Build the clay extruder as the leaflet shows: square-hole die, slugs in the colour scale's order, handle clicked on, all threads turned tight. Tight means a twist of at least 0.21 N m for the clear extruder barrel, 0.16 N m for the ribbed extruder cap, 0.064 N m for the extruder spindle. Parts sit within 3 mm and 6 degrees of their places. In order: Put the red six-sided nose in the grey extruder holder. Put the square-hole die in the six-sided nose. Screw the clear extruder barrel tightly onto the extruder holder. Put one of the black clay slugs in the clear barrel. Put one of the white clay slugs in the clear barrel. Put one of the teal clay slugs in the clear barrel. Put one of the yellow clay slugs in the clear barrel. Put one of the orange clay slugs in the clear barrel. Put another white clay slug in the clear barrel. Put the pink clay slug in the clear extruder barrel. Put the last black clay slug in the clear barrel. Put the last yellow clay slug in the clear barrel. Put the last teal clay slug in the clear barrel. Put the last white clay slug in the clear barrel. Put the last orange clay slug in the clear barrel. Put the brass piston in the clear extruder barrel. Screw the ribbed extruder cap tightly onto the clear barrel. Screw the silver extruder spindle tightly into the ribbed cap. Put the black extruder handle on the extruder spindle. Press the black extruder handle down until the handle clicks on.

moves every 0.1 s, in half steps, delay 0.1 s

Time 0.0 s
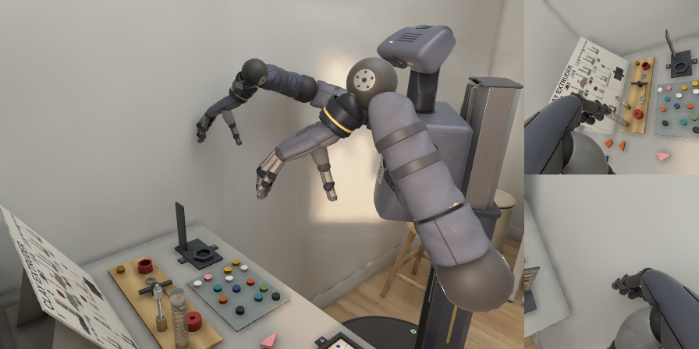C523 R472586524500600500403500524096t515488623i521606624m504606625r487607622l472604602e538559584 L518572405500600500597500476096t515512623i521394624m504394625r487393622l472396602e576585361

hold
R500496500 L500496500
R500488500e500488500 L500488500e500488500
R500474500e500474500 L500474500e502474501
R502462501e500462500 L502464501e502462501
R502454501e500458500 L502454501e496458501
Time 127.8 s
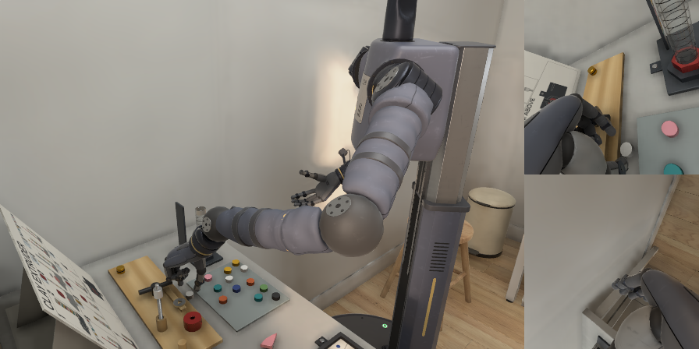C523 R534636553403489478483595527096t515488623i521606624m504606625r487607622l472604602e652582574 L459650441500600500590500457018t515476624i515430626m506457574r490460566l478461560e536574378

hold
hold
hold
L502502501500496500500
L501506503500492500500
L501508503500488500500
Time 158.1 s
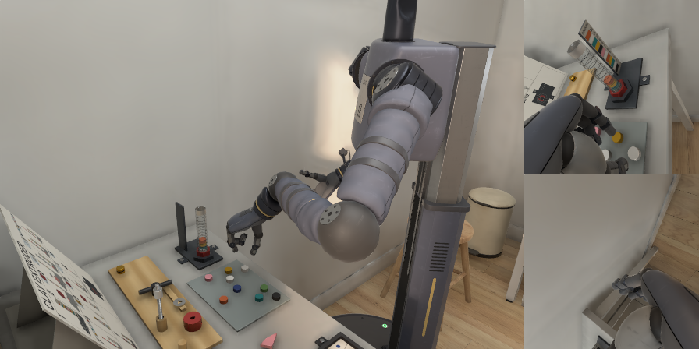C523 R534636553403489478483595527096t515488623i521606624m504606625r487607622l472604602e652582574 L491644465500600500597500474019t515477624i515429626m506456574r491460566l479461559e536579381

L500530500
hold
hold
hold
L500508500
L502518501
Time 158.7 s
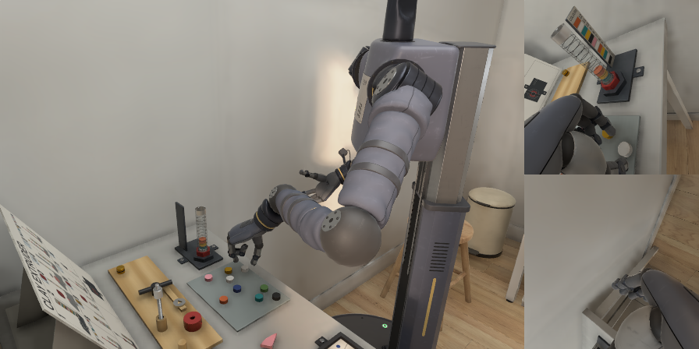C523 R534636553403489478483595527096t515488623i521606624m504606625r487607622l472604602e652582574 L492649465500600500597500474019t515477624i515429626m506456574r491460566l479461559e537582382

L502520501e497504505
L502516501
L500512500
L500510500
hold
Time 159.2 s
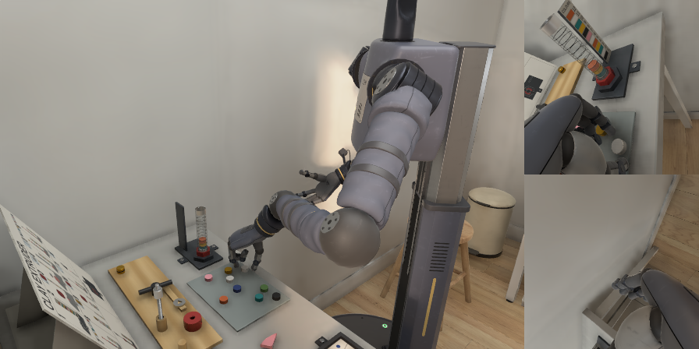C523 R534636553403489478483595527096t515488623i521606624m504606625r487607622l472604602e652582574 L492654465500600500597500474019t515477624i515429626m506456574r491460566l479461559e537583383

hold
hold
L501500503t500495500i500507500
hold
Lt500495500i500507500
Lt500495500i501508500
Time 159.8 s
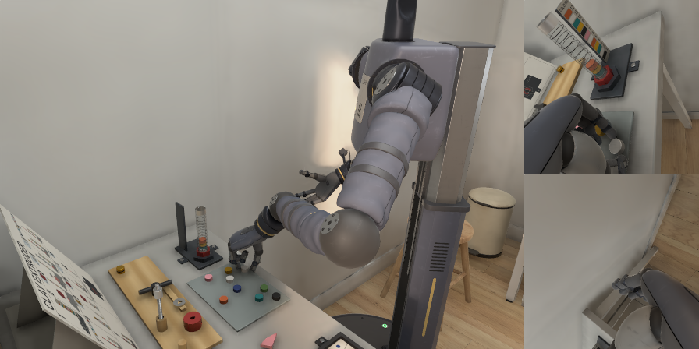C523 R534636553403489478483595527096t515488623i521606624m504606625r487607622l472604602e652582574 L492654466500600500597500474012t515473624i515435626m506456574r491460566l479461559e537583384

Lt500496500i501507500
Lt500496500i501508500
Lt500497499i500505498
Lt501492498i501509497m500500497r500499498l500500498
L500502500t501492497r500500497
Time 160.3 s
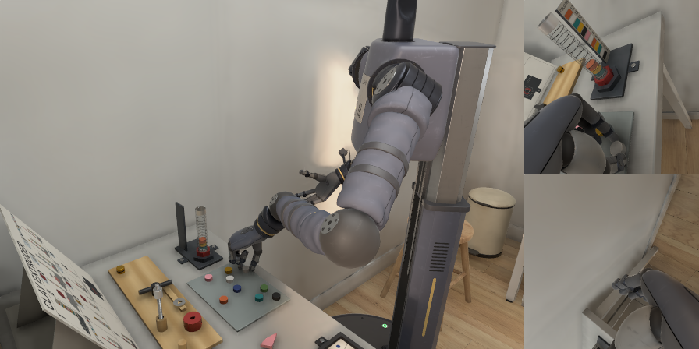C523 R534636553403489478483595527096t515488623i521606624m504606625r487607622l472604602e652582574 L492654466500600500597500474008t515471625i515440626m506456574r491460566l479461559e537583384

Lt501489497i501509497m500500497l501500497
Lt501490498m500500497r499500497
L500496500m500500497r499500497l501500498
L498482499m500500497l500500498
L496466500m500500497r500500497l500500498
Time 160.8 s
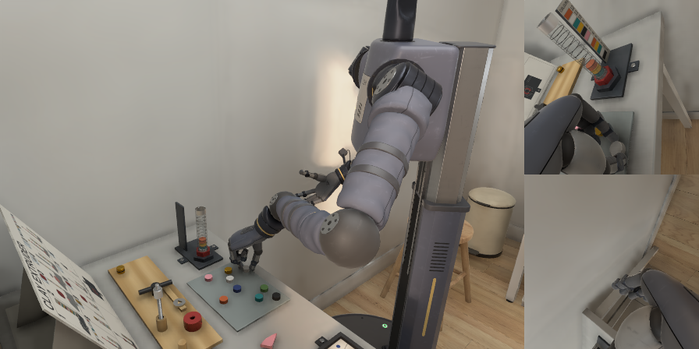C523 R534636553403489478483595527096t515488623i521606624m504606625r487607622l472604602e652582574 L492654466500600500597500474007t515470625i516441626m506456569r490460561l479461556e537583384

L483442507
L471424515m500500497r500499498l500499498
L464412518e461472508
L464406520e457470510
L461404521e455470514
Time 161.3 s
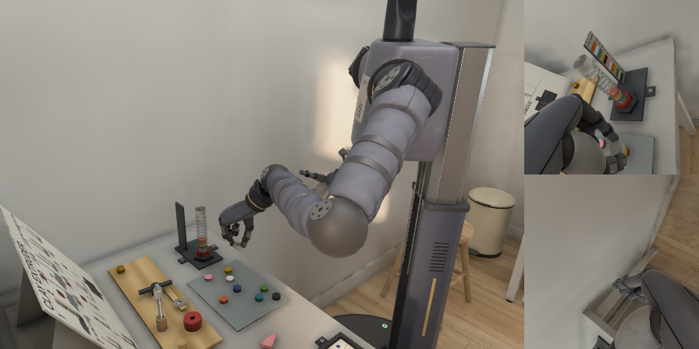C523 R534636553403489478483595527096t515488623i521606624m504606625r487607622l472604602e652582574 L485635469500600500597501474007t515470625i516441626m506456566r490460559l478460553e532578384

L458408522m500500499r500499499l500499499
L448420526
L435434533
L426458538
L426484538
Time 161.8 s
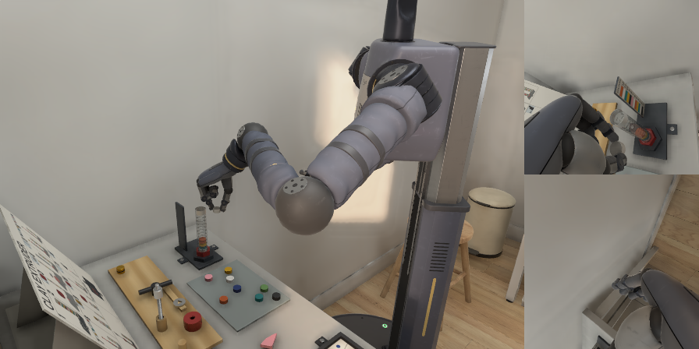C523 R534636553403489478483595527096t515488623i521606624m504606625r487607622l472604602e652582574 L471614476500600500597500474007t515470625i516441626m506456565r490459558l478459552e520572390

L449508527
L476520513
L492522503
L498518499
hold
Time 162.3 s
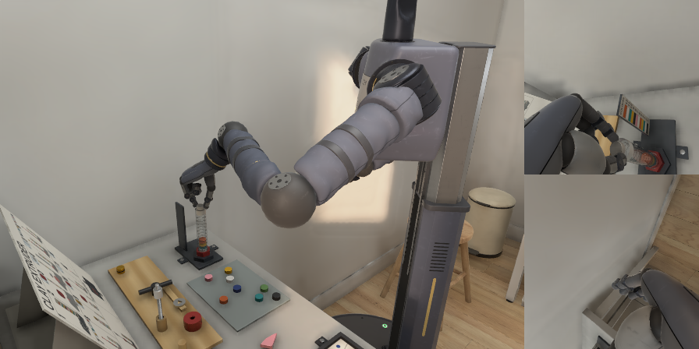C523 R534636553403489478483595527096t515488623i521606624m504606625r487607622l472604602e652582574 L462616481500600500597500474007t515470625i516441626m506456565r490459558l478459552e514573398

hold
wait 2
Lt501492498i501506498r500499500
Lt500497500i500502500
Lt500501500i500499500r500501500
Lt500502500i500498500r500501500
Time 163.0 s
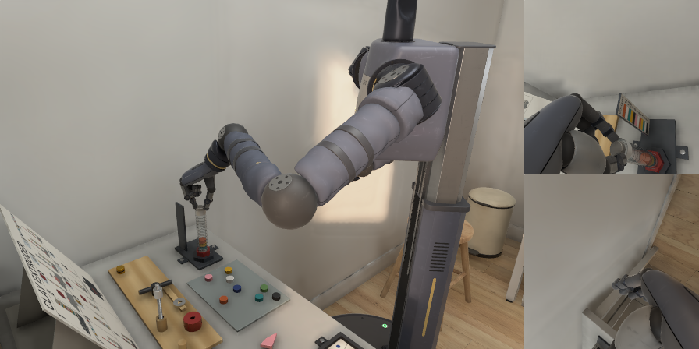C523 R534636553403489478483595527096t515488623i521606624m504606625r487607622l472604602e652582574 L462617481500600500597500474008t515471625i515440626m506456565r490458558l478459552e514574398

Lt500503500i500497500
Lt500504500i499496500
Lt500507499i499489499m500501503r500500502l500501502
Lt500504499i499489499m500502504r500501506l501503503
Lt500501499i500494499m500501507l501502505
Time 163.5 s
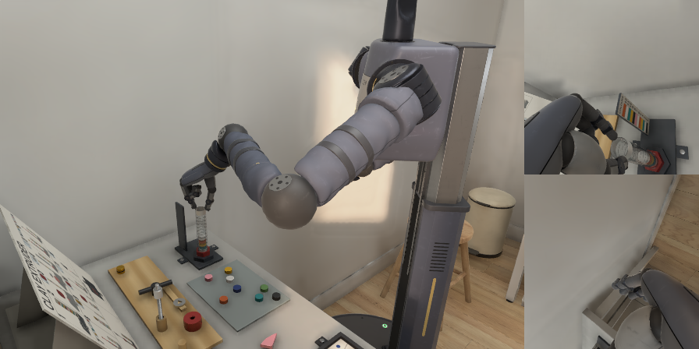C523 R534636553403489478483595527096t515488623i521606624m504606625r487607622l472604602e652582574 L462617481500600500597500474015t515476625i515435626m506456565r490459558l478459552e514574398

Lt500499500
L501492498i500502500m500499505r500500503l500500503
L503480493m500500502e497484492
L508486470m500500502r500500502l500500502
L518512440
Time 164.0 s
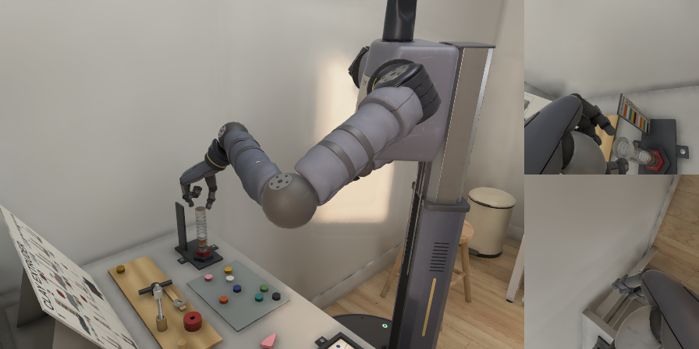C523 R534636553403489478483595527096t515488623i521606624m504606625r487607622l472604602e652582574 L462615480500600500597500474019t515477624i515429625m506457573r490460565l479461558e514573397

L521542424m500499501
L521562424
L518578435
L514588447
L510592461e532512484
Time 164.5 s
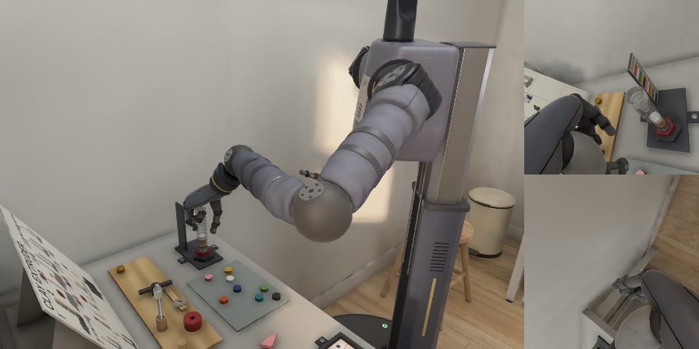C523 R534636553403489478483595527096t515488623i521606624m504606625r487607622l472604602e652582574 L467627462500600500597500474019t515477624i515429625m507456574r490460566l479461559e527572383

L509590473
L505574485
L503554495
L500530500
hold
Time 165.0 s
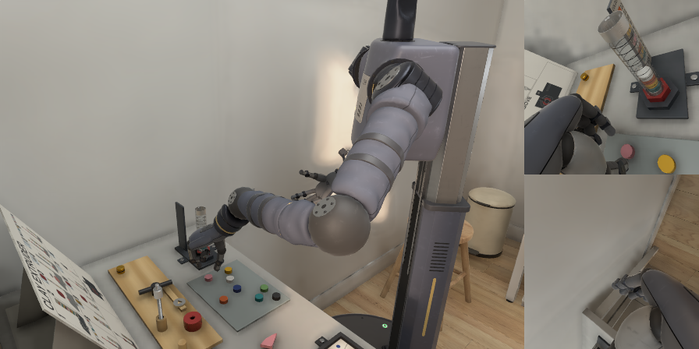C523 R534636553403489478483595527096t515488623i521606624m504606625r487607622l472604602e652582574 L469648456500600500597500474019t515477624i515429625m507456574r490460566l479461559e533577382

hold
L501500498
L503508499
L503516499498500499500
L502518501
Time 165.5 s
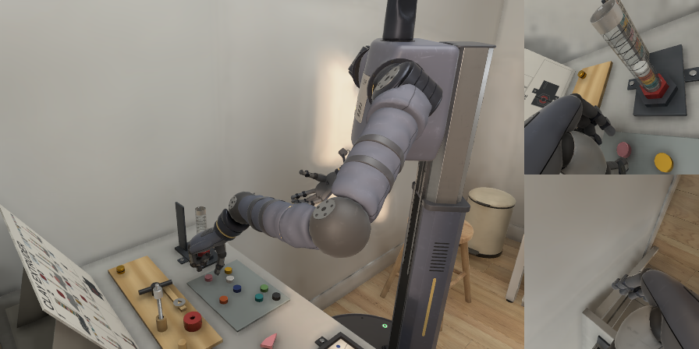C523 R534636553403489478483595527096t515488623i521606624m504606625r487607622l472604602e652582574 L469650456500600500597500474019t515477624i515429625m507456574r490460566l479461559e533578383

L500514500
L500512500
L500510500
hold
hold
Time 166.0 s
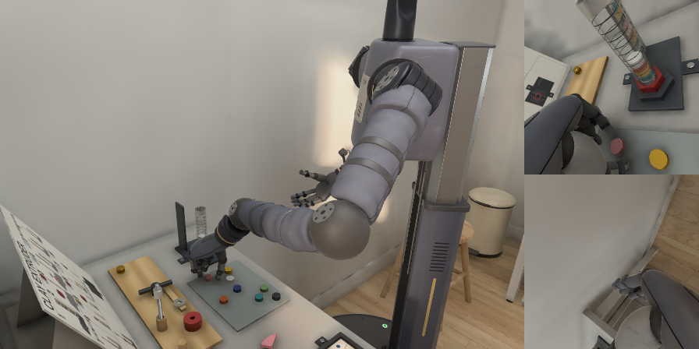C523 R534636553403489478483595527096t515488623i521606624m504606625r487607622l472604602e652582574 L469654456500600500597500474019t515477624i515429625m507456574r490460566l479461559e533580384

hold
Lt500495500i500504500
L500500500
Lt500495500i500504500
Lt500495500i500504500
Lt500496500i500504500
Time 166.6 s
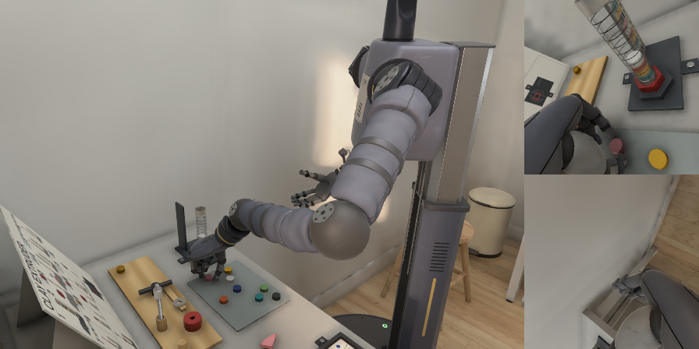C523 R534636553403489478483595527096t515488623i521606624m504606625r487607622l472604602e652582574 L469654456500600500597500474012t515472624i515433625m507456574r490460566l479461559e533580384

Lt500496500i500504500
Lt500496500i501505500
Lt500499500i500501500
Lt500495498i501505498m500500499r500500499l500500499
Lt501493498i501507498m500500497r500500497l501500497
L500492500t500492498i501508498
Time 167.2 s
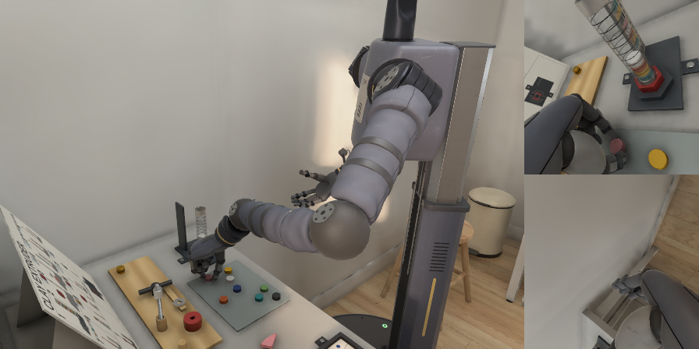C523 R534636553403489478483595527096t515488623i521606624m504606625r487607622l472604602e652582574 L469654456500600500597500474007t515468625i515436625m507456574r490460566l479461559e533580384

L500476500m500500497r500500497
L500454500m500500497r500500497l500500498
L500430500t501492498m500500497l500500498
L497414505m500500497r500500497l500499498e487462485
L495406515e479464492
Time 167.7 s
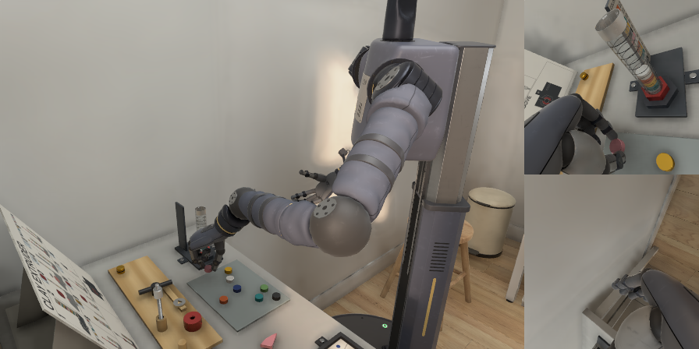C523 R534636553403489478483595527096t515488623i521606624m504606625r487607622l472604602e652582574 L469645456500600500597500474006t515468624i515437625m507456569r490460561l479461555e533576382

L491408531m500500497r500499498l500499498e471476506
L486416551e459490525
L481424566e447496541
L479430572m500500498r499499499l500499499
L479444572
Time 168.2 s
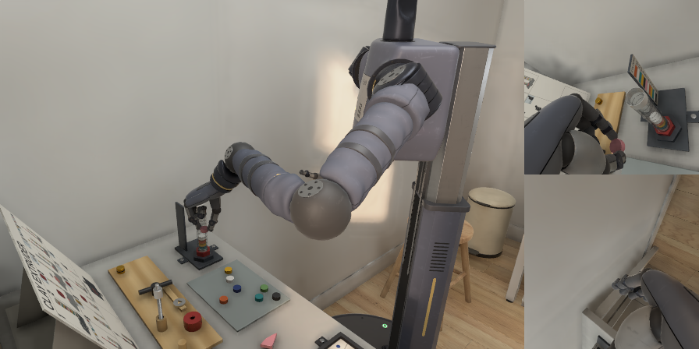C523 R534636553403489478483595527096t515488623i521606624m504606625r487607622l472604602e652582574 L466622466500600500597500474006t515468624i515437625m507456566r491459559l479460553e523571386

L480460568
L484484552
L491512527
L499526506
L501522498502500501500
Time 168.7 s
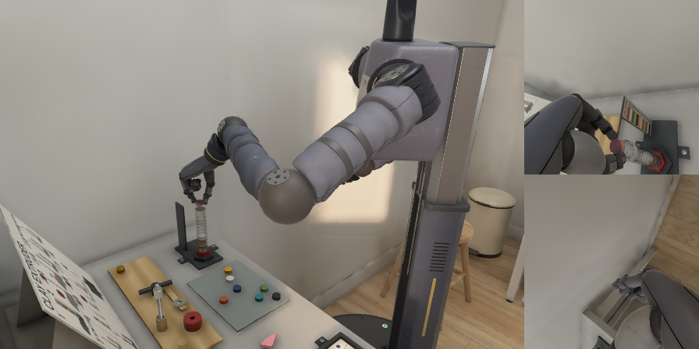C523 R534636554403489478483595527096t515488623i521606624m504606625r487607622l472604602e652582574 L462614481500600499597499474006t515468624i515437625m507456564r490459558l478459552e513572398

L501514498
hold
hold
hold
hold
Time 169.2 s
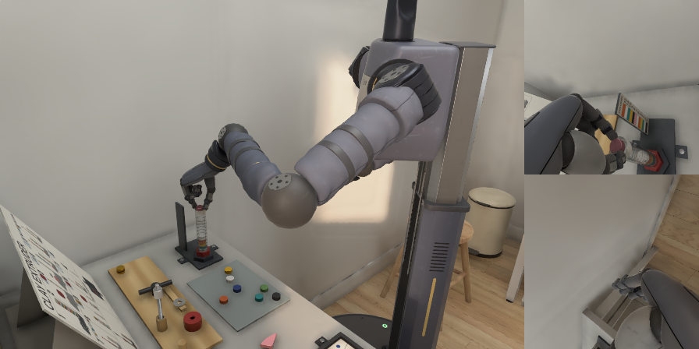C523 R534636553403489478483595527096t515488623i521606624m504606625r487607622l472604602e652582574 L462617481500600500597500474006t515468624i515437625m507456564r490459558l478459552e514574398

hold
Lt501496499i501503499
Lt499500500i500501500
Lt500502500i500498500
Lt500503500i500497500
Lt500504500i500496500
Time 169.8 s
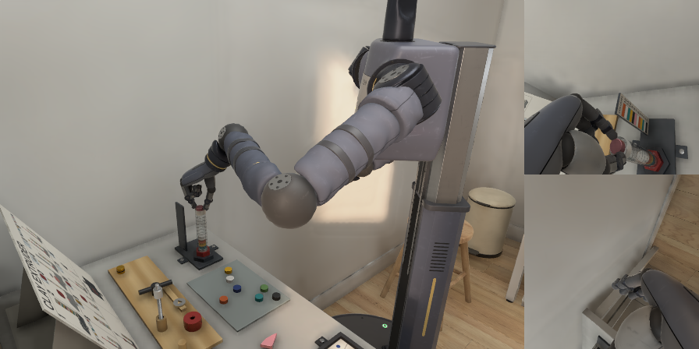C523 R534636553403489478483595527096t515488623i521606624m504606625r487607622l472604602e652582574 L462617481500600500597500474009t515469625i515436625m507456564r490459558l478459552e514574398

Lt500507500i500494500m500500502r500500502l500500502
Lt500507500i500496500m500500506r500500503
Lt500504500r500500504l501503503
L500496500m499500506r500500504l501502503
L500482500m499500505r500499503l501501503
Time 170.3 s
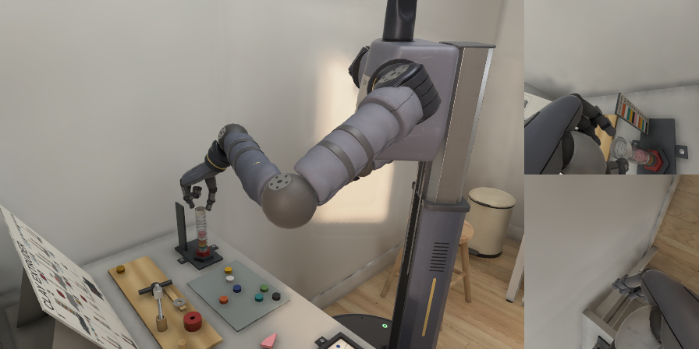C523 R534636553403489478483595527096t515488623i521606624m504606625r487607622l472604602e652582574 L462617481500600500597500474019t515477625i515430625m507456570r490459561l479460555e514574398

L504468497m500501503r500500502l500500502
L524478478500502500500m500500502r500500502l500500502
L549498457m500500501l500500502e533484449
L565518443500504500500
L572534437r500501501
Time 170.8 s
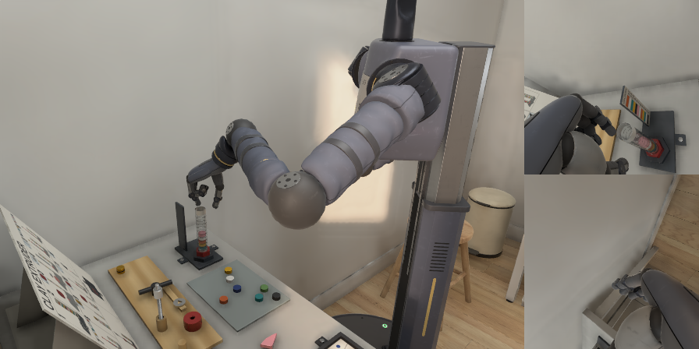C523 R534636554403489478483595527096t515488623i521606624m504606625r487607622l472604602e652582574 L469614475500600500596500473019t515477625i516430625m506457574r490459565l478461559e517571393

L575542436500504500500
L575540436r500501501
L574540434501502498500
L574540434499504497500
L576540435498504499500
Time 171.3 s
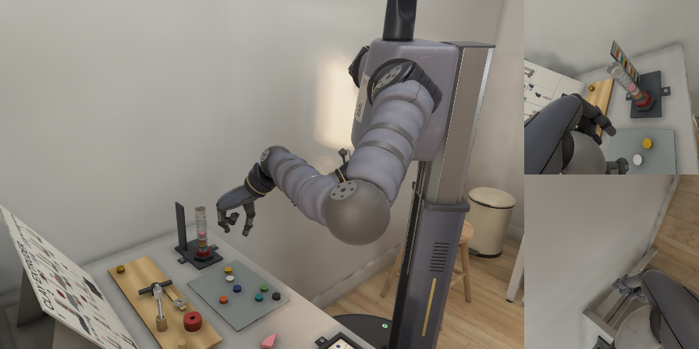C523 R534636553403489478483595527096t515488623i521606624m504606625r487607622l472604602e652582574 L489624457500600500595500470019t515477625i516430625m506457574r490460566l478461559e537567375

L575542436500504500500
L572546437
L568552442500504500500
L553564455
L535572468
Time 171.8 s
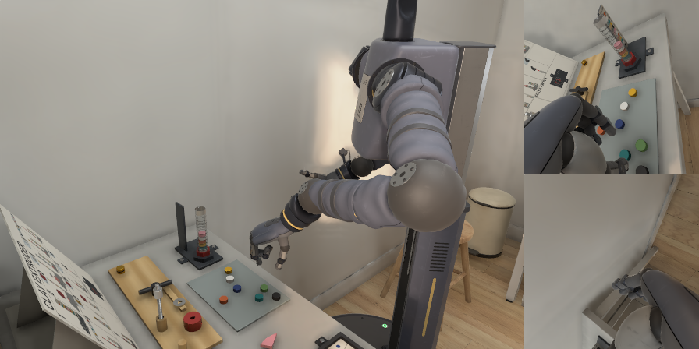C523 R534636553403488478483595527096t515488623i521606624m504606625r487607622l472604602e652582574 L508637441500600500594500466019t515477625i516430625m506457574r490460566l478461559e556555364

L517562484501502498500
L504544495
L500522500
L500506500
L500500500
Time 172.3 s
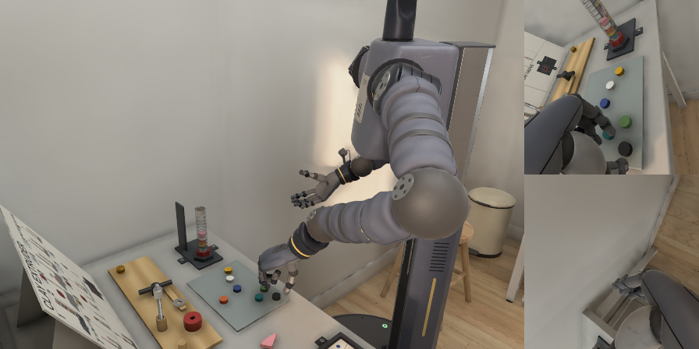C523 R534636553403489478483595527096t515488623i521606624m504606625r487607622l472604602e652582574 L512649437500600500594500465019t515477625i516430625m506457574r490460566l478461559e557558364

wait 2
L500502500500496500500
L499506502500492500500
L499510502500488500500
L499512502500488500500e490514506
L500512500
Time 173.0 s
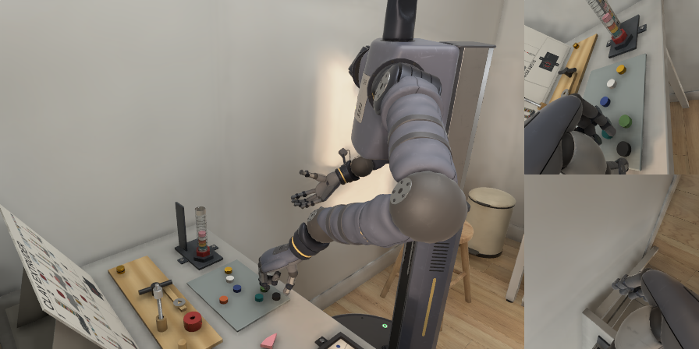C523 R534636553403489478483595527096t515488623i521606624m504606625r487607622l472604602e652582574 L511650438500600500596500470019t515477625i516430625m506457574r490460566l478461559e557560365

L500514500
L502516501
L500512500
L500506500
L500502500500498500500
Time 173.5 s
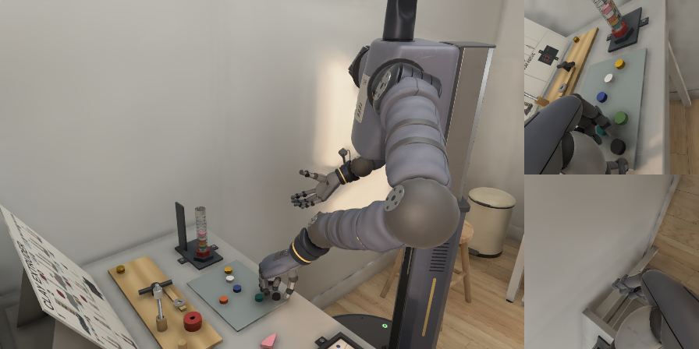C523 R534636553403489478483595527096t515488623i521606624m504606625r487607622l472604602e652582574 L512654438500600500596500473019t515477625i516430625m506457574r490460566l478461559e556562366

hold
hold
Lt500495500i499504500
Lt500494500i499505500
Lt500494500
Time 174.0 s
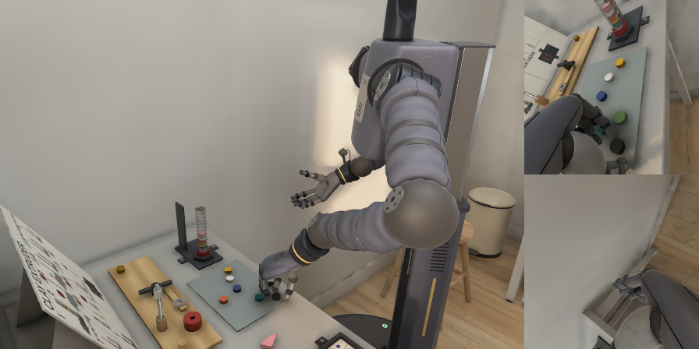C523 R534636553403489478483595527096t515488623i521606624m504606625r487607622l472604602e652582574 L512654438500600500597500474016t515475625i515431625m506457574r490460566l478461559e556563366

Lt500495500i500506500
Lt500495500i501506500
Lt500495500i501506500
Lt500498499i500502499
Lt501494498i501506498m500500499r500500499
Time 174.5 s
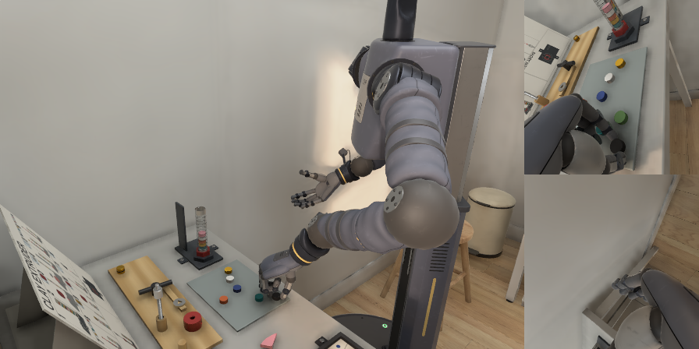C523 R534636553403489478483595527096t515488623i521606624m504606625r487607622l472604602e652582574 L512654438500600500597500474007t515469625i515437626m506457574r490460566l478461559e556563366

L500498500t501492497i501508497m500500497r500500497l501500497
L497484501
L493466505m500500497r500500497
L473456525m500500497r500500497l500500498
L452452544m500500497l500500498
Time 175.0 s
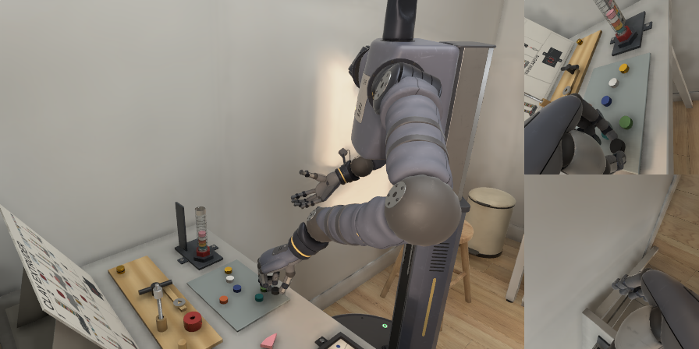C523 R534636553403489478483595527096t515488623i521606624m504606625r487607622l472604602e652582574 L510650439500600500597500474006t515468624i515438625m506456571r490460563l479461556e556561365

L438446555m500500497r500500497l500499498
L435444557
L434442559m500500497r500499498l500499498
L435442557
L432444558e431518542
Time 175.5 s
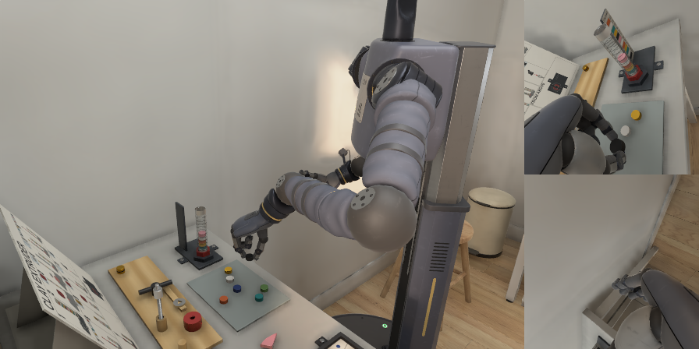C523 R534636553403489478483595527096t515488623i521606624m504606625r487607622l472604602e652582574 L493635454500600500597500474006t515468624i515438625m506456566r490460559l478460553e545567371

L432444558m500499498r500499499l500499499
L432444558
L435442557
L435442557499500502500
L435446557
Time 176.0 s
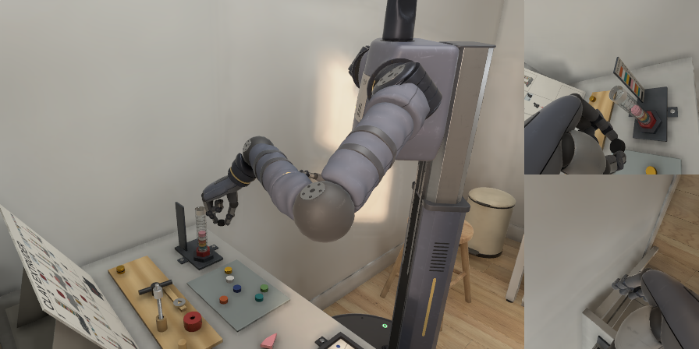C523 R534636553403489478483595527096t515488623i521606624m504606625r487607622l472604602e652582574 L475619469500600500597500474007t515468624i515438625m506455564r490459558l478459552e526571384

L435460555
L443478548
L466502530e474500532
L488522512
L497526501
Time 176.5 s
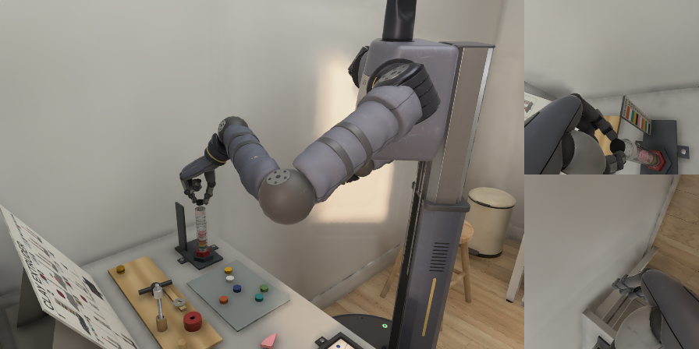C523 R534636554403489478483595527096t515488623i521606624m504606625r487607622l472604602e652582574 L462614481500600500597500474007t515468624i515438625m506455564r490459558l478459552e513572398

L501518498
L500508500
hold
hold
hold
L501500498t500495499i501505499r500499499
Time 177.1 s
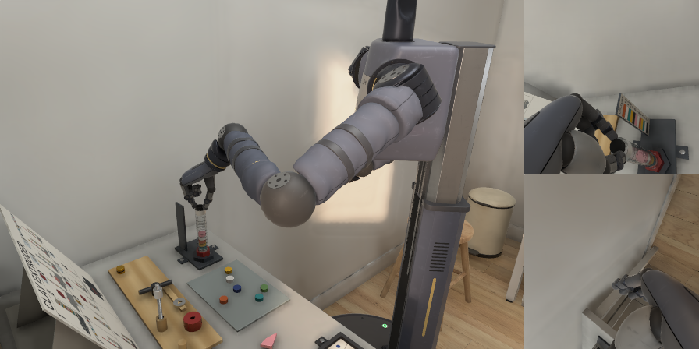C523 R534636553403489478483595527096t515488623i521606624m504606625r487607622l472604602e652582574 L462617481500600500597500474007t515468624i515438625m506455564r490459558l478459552e514573398

L501500498500502500500t500498500i500502500r500499500
L500500500t500501500i500499500r500501500
L500500500500500500500t500502500i500498500r500501500
Lt500503500i500497500
Lt500504500i500496500
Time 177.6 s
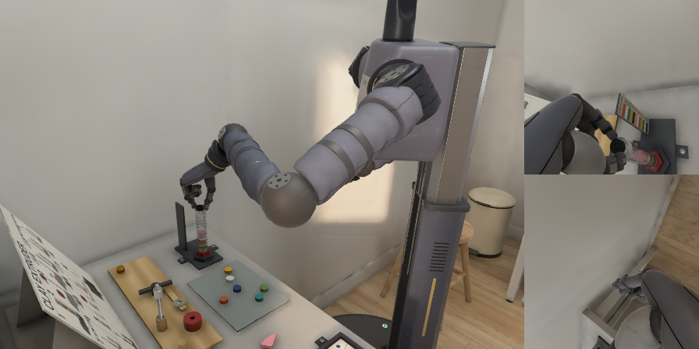C523 R534636553403489478483595527096t515488623i521606624m504606625r487607622l472604602e652582574 L462617481500600500596500473009t515470624i515436625m506455564r490459558l478459552e514573398

Lt500505500i500495500m500499503r500500502l500500502
Lt500505500m500501507r499499504l501502505
Lt500503500m500502508r500501506
Lm500502505l500500503
L501494498m500501503r500502503l500500502
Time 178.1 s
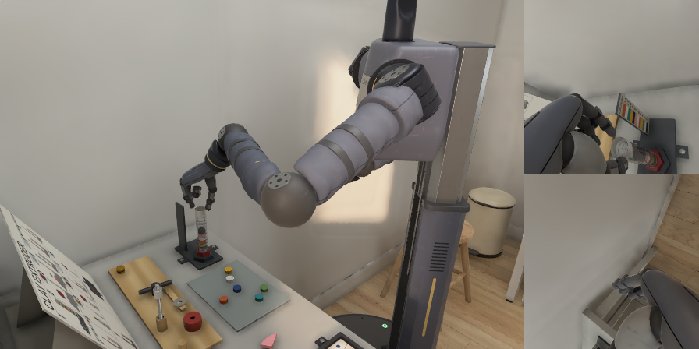C523 R534636553403489478483595527096t515488623i521606624m504606625r487607622l472604602e652582574 L462617481500600500596500474017t515476624i515431626m507456570r490459562l479460556e514573398

L502484492m500500502r500500502l500500502
L501496474r500500502
L503528448m500499502
L512558433l500501501
L525570430
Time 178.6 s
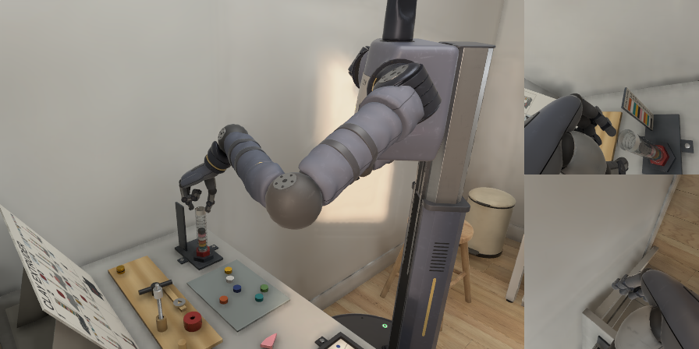C523 R534636554403489478483595527096t515488623i521606624m504606625r487607622l472604602e652582574 L462618475500600500596500474017t515476624i515430626m507457574r490460566l479460559e517572393

L544574446
L563574470
L569574491e537518482
L563574499
L544566501
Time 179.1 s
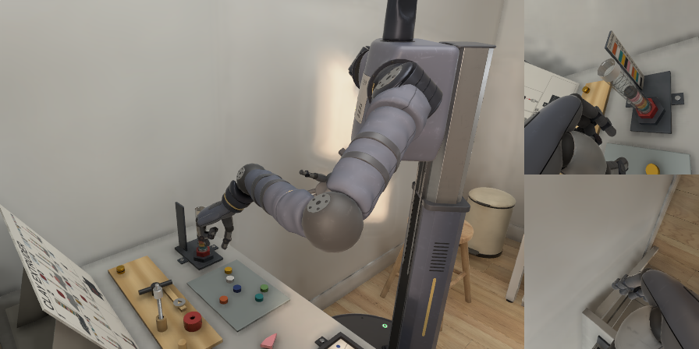C523 R534636553403489478483595527096t515488623i521606624m504606625r487607622l472604602e652582574 L475638463500600500596500474018t515476624i516430626m507456574r490460566l478461559e531576383

L521552501
L506532501
L502514501
hold
hold
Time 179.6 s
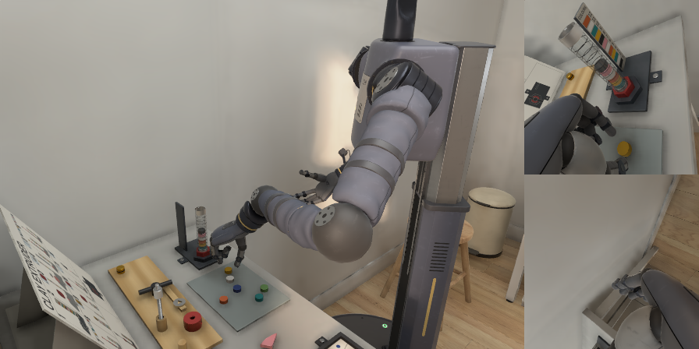C523 R534636553403489478483595527096t515488623i521606624m504606625r487607622l472604602e652582574 L481650464500600500596500474018t515476624i516430626m507456574r490460566l478461559e534581384

L500508500
L498516499
L500518500
L500516500
L500512500
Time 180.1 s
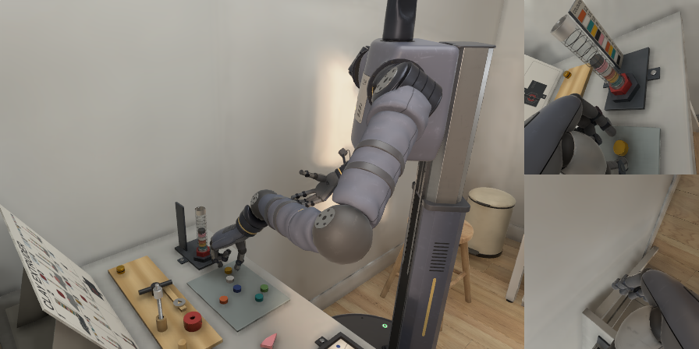C523 R534636553403489478483595527096t515488623i521606624m504606625r487607622l472604602e652582574 L481653464500600500596500474018t515476624i516430626m507456574r490460566l478461559e535582385

L500510500
hold
L500502500
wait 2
Lt500495500i499505500
hold
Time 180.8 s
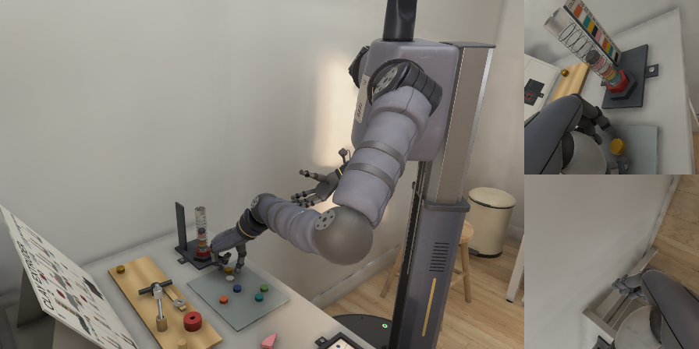C523 R534636553403489478483595527096t515488623i521606624m504606625r487607622l472604602e652582574 L481654464500600500596500474018t515476624i515430626m507456574r490460566l478461559e535583385

Lt500495500i500506500
Lt500495500i501506500
Lt500496500i501506500
Lt500496500i501506500
Lt500498499i500504499m500500499
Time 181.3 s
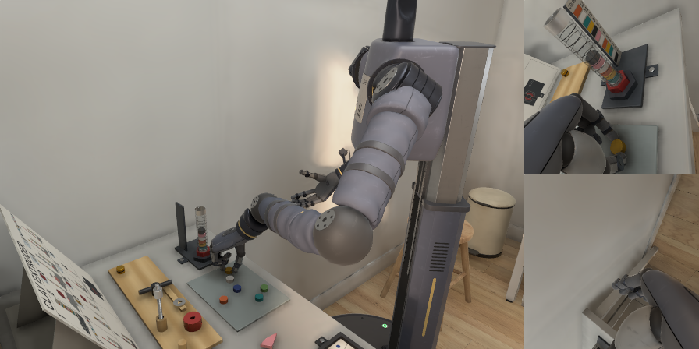C523 R534636553403489478483595527096t515488623i521606624m504606625r487607622l472604602e652582574 L481654464500600500596500474008t515470625i516438626m507456575r490460566l478461559e535583385

Lt501493498i501507497m500500497r500499498l501499498
L500492500i501507497r500500497
L500478500t501490498i501508498m500500497l501499497
L500454500m500500497r500500497
L500430500m500500497r500500497l500500498
